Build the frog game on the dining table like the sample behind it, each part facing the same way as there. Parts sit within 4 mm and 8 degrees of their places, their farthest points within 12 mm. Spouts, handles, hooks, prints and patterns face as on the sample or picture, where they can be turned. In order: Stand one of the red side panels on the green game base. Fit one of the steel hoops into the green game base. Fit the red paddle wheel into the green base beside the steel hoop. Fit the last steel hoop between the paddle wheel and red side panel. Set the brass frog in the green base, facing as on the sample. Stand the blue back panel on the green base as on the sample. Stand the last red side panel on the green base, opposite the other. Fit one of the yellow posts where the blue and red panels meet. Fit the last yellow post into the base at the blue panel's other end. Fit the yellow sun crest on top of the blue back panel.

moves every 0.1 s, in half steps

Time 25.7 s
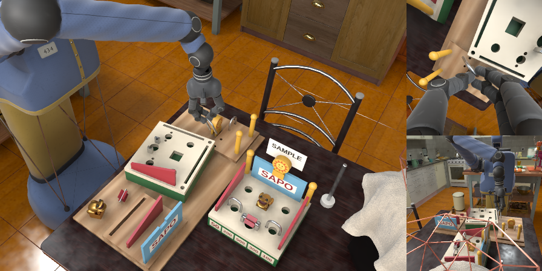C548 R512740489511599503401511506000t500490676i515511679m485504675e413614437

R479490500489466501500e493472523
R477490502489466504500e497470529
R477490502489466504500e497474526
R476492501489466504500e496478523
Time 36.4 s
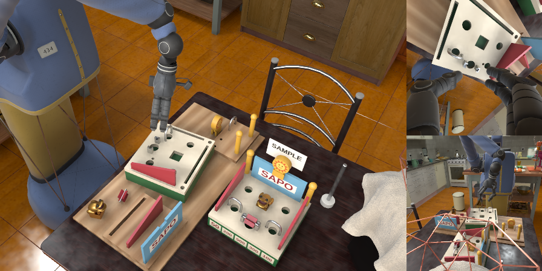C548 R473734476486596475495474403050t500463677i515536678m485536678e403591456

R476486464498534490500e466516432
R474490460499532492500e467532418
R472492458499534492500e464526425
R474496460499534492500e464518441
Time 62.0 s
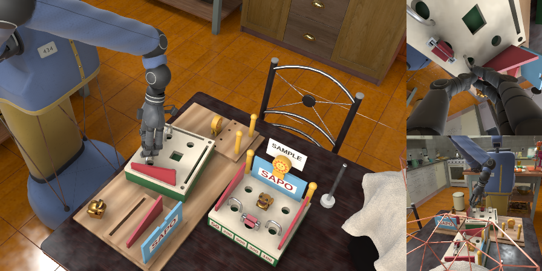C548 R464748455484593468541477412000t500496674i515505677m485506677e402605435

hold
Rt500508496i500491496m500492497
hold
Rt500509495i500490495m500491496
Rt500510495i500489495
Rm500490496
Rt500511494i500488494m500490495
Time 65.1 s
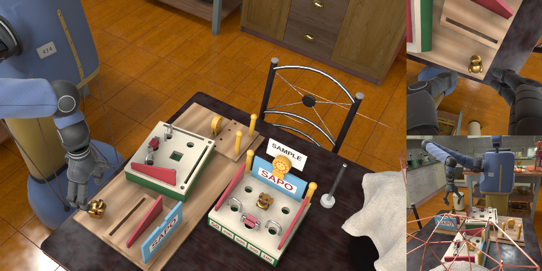C548 R424754417501600498470499404072t500452676i515547678m485547678e327633388

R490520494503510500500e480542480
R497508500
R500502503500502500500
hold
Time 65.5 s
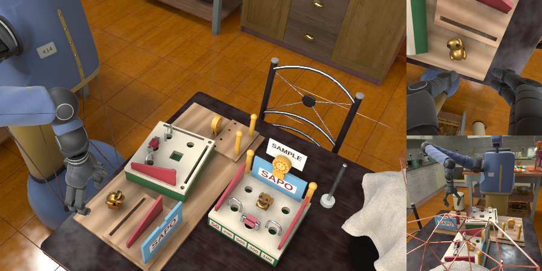C548 R423757416501600499467500406072t500452676i515547678m485547678e325638386

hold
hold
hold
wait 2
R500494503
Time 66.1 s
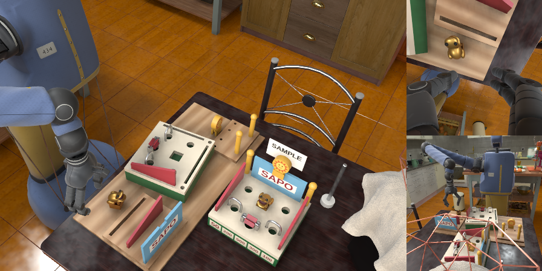C548 R423757416501600499467500406072t500452676i515547678m485547678e325638386

R503490505
R517490514
R530492523
R544496532
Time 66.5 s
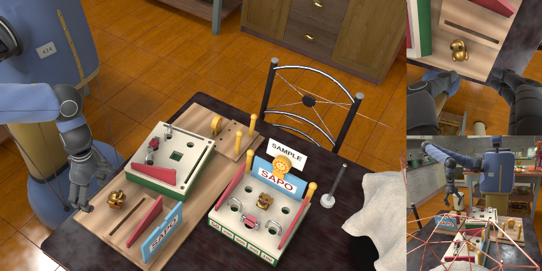C548 R427755418501600499467500406072t500452676i515547678m485547678e329636386

R550500537
R544502532e550490508
R532502524
R517502514
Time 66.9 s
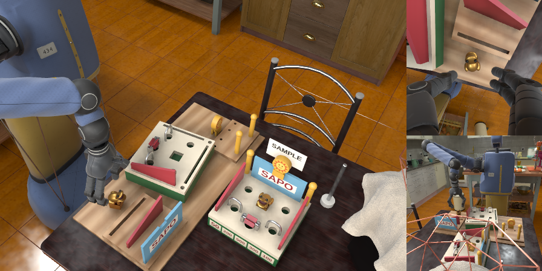C548 R436756425500600499467499406072t500452676i515547678m485547678e341633389

R506502508
hold
hold
R500496503
hold
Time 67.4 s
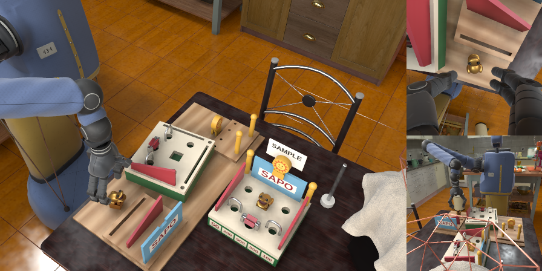C548 R437757425501600499467500406072t500452676i515547678m485547678e342633389

hold
R500520503t500504500i500496500m500496500
R500544503t500505500i500495500m500495500e510546479
R499558502t500505500i500495500m500495500e510566472
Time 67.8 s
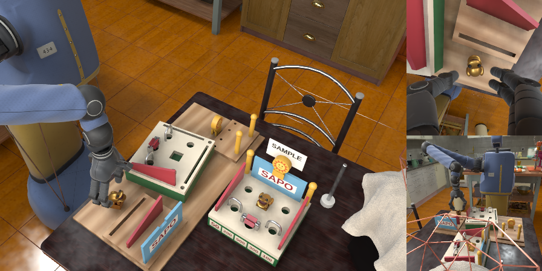C548 R438763425500600499467500406065t500455676i515543678m485543678e344638387

R499558502t500505500i500495500m500495500
R500540503t500505500i500495500m500495500
R499516504t500505500i500495500m500495500
R499502504t500505500i500495500m500495500
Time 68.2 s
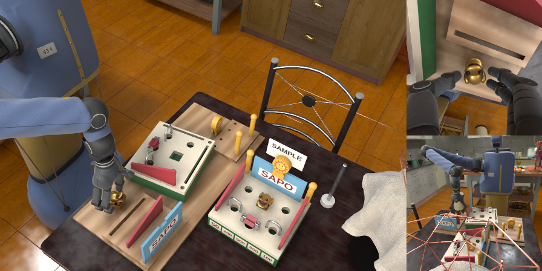C548 R438771425500600499467500406054t500461676i515538678m485538678e346645384

Rt500505500i500495500m500495500
R499498502t500505500i500495500m500495500
Rt500505500i500495500m500495500
Rt500505500i500495500m500495500
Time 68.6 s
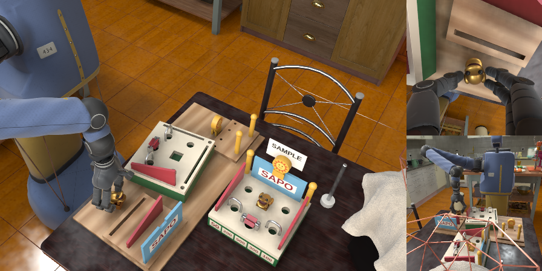C548 R438771425501600499467500406043t500466677i515532678m485533678e346645384

Rt500499500i500495500m500499500
Rt500501500i500499500
Rt500506499i500496499m500495499
Rt500513497i500493498m500491498
Rt500515496i500490497m500489497
Ri500490497m500489497
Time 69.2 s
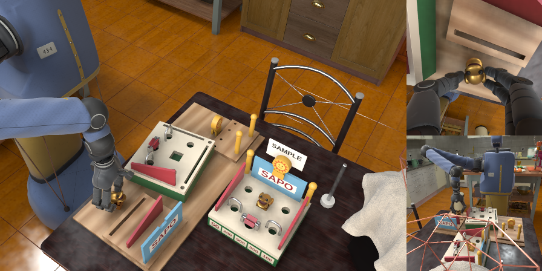C548 R438771425501600499467500406040t500468677i515531678m485532678e346645384

R500494503t500514496i500489497m500488497
R500490503500502500500
R500484503500508500500
R500478503500514500500
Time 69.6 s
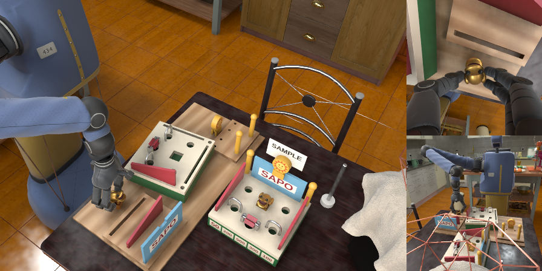C548 R438770425500600500464500407040t500468677i515530678m485531678e346645384

R500472503498522499500
R502466504498530499500
R503464505500534500500
R505464507500536500500e495488503
